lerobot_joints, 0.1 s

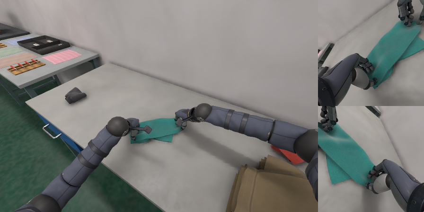R joints 69 38 -88 90 51 -45 37, 610 -112 817, 3 2 -100, 88 47 4, 12, tips 15 31 125, 21 57 126, 4 59 125, -12 59 122, -27 61 109. L joints 27 21 -36 107 13 -83 34, 550 117 821, 3 0 -100, -99 11 -3, 25, tips 15 -26 125, 21 -66 125, 4 -66 125, -13 -66 121, -28 -68 109. Torso joints 670. Base. Head 0 42. Camera 132 0 1389, 75 0 -67, 0 -100 0
{"right_j1.pos": 69.0, "right_j2.pos": 37.6, "right_j3.pos": -88.3, "right_j4.pos": 90.1, "right_j5.pos": 50.5, "right_j6.pos": -45.2, "right_j7.pos": 36.9, "right_grip.pos": 13, "right_thumb_x.pos": 14.6, "right_thumb_y.pos": 30.7, "right_thumb_z.pos": 124.9, "right_index_x.pos": 21.3, "right_index_y.pos": 57.3, "right_index_z.pos": 126.0, "right_middle_x.pos": 3.9, "right_middle_y.pos": 58.6, "right_middle_z.pos": 125.4, "right_ring_x.pos": -12.3, "right_ring_y.pos": 58.9, "right_ring_z.pos": 121.9, "right_little_x.pos": -27.4, "right_little_y.pos": 61.0, "right_little_z.pos": 109.1, "left_j1.pos": 27.0, "left_j2.pos": 21.3, "left_j3.pos": -36.0, "left_j4.pos": 106.9, "left_j5.pos": 12.9, "left_j6.pos": -82.7, "left_j7.pos": 34.1, "left_grip.pos": 26, "left_thumb_x.pos": 15.2, "left_thumb_y.pos": -25.7, "left_thumb_z.pos": 124.6, "left_index_x.pos": 21.0, "left_index_y.pos": -65.7, "left_index_z.pos": 125.5, "left_middle_x.pos": 3.9, "left_middle_y.pos": -65.7, "left_middle_z.pos": 125.3, "left_ring_x.pos": -12.6, "left_ring_y.pos": -65.5, "left_ring_z.pos": 121.4, "left_little_x.pos": -27.9, "left_little_y.pos": -68.0, "left_little_z.pos": 109.4, "t1.pos": 670.4, "forward.pos": 0.0, "left.pos": 0.0, "turn_left.pos": 0.0, "pan.pos": 0.0, "tilt.pos": 41.9}

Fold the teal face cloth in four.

{"right_j1.pos": 68.7, "right_j2.pos": 37.2, "right_j3.pos": -88.5, "right_j4.pos": 89.1, "right_j5.pos": 50.8, "right_j6.pos": -44.8, "right_j7.pos": 36.4, "right_grip.pos": 0, "right_thumb_x.pos": 14.6, "right_thumb_y.pos": 37.7, "right_thumb_z.pos": 124.9, "right_index_x.pos": 21.3, "right_index_y.pos": 50.3, "right_index_z.pos": 126.0, "right_middle_x.pos": 3.9, "right_middle_y.pos": 53.6, "right_middle_z.pos": 125.4, "right_ring_x.pos": -12.3, "right_ring_y.pos": 54.3, "right_ring_z.pos": 121.9, "right_little_x.pos": -27.4, "right_little_y.pos": 56.0, "right_little_z.pos": 109.1, "left_j1.pos": 27.2, "left_j2.pos": 21.2, "left_j3.pos": -36.0, "left_j4.pos": 106.2, "left_j5.pos": 13.0, "left_j6.pos": -82.3, "left_j7.pos": 34.0, "left_grip.pos": 16, "left_thumb_x.pos": 15.2, "left_thumb_y.pos": -30.7, "left_thumb_z.pos": 124.6, "left_index_x.pos": 21.0, "left_index_y.pos": -60.7, "left_index_z.pos": 125.5, "left_middle_x.pos": 3.9, "left_middle_y.pos": -60.7, "left_middle_z.pos": 125.3, "left_ring_x.pos": -12.6, "left_ring_y.pos": -61.6, "left_ring_z.pos": 121.3, "left_little_x.pos": -27.9, "left_little_y.pos": -62.0, "left_little_z.pos": 109.4, "t1.pos": 670.0, "forward.pos": 0.0, "left.pos": 0.0, "turn_left.pos": 0.0, "pan.pos": -0.1, "tilt.pos": 41.9}
